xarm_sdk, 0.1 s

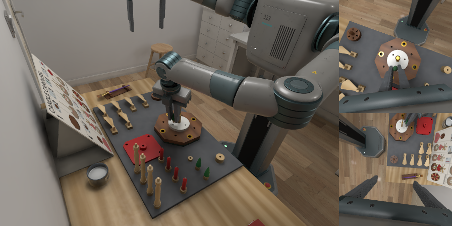R 525 -360 344, 0 0 -100, 100 -6 0, 128. L 576 -25 91, -22 -13 -97, -50 87 0, 17. Base. Camera 953 495 622, -44 -65 -62, -85 52 6
right.set_servo_cartesian([525.0, -360.0, 343.8, -179.8, -0.2, 86.4])
right.set_gripper_position(850)
left.set_servo_cartesian([576.4, -24.8, 90.9, 179.9, -15.0, -150.0])
left.set_gripper_position(113)
base.move(0.0, 0.0, 0.0)

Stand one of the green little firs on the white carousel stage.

right.set_servo_cartesian([525.1, -359.7, 343.9, -179.8, -0.2, 86.4])
left.set_servo_cartesian([576.3, -27.8, 81.9, 180.1, -15.0, -149.8])
left.set_gripper_position(0)
